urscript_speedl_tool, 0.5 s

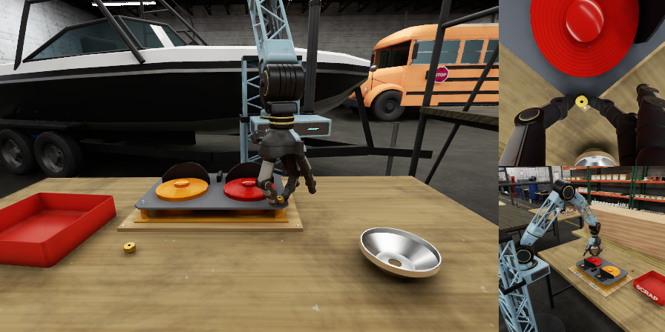R 76 274 595, 0 100 -1, 76 0 65, 23, tips 0 -24 175, 30 103 173, 0 22 178, -30 100 175. Base. Camera 341, 0 31 95, 100 1 0

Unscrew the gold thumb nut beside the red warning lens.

speedl(in_tool([0.000, 0.000, -0.004, 0.00, 0.00, -0.04]), a=5)
rq_move(209)
set_thumb([0.000, -0.003, 0.002])
set_index([0.000, 0.028, -0.020])
set_middle([0.000, 0.007, 0.001])
set_ring([0.000, 0.032, -0.021])
set_base([0.000, 0.000, 0.000])
